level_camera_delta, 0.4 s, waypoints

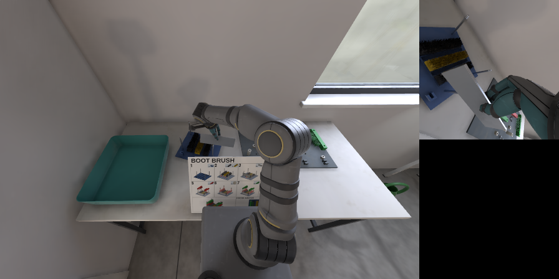R 40 542 471, 28 92 -28, 24 22 95, 1, tips 12 32 105, 20 44 105, 5 46 105. Base. Head 0 50. Camera 749, 0 77 64, 100 0 0

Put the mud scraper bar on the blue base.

R394514505496505501499t501513495i498492497m500495497 B500500500
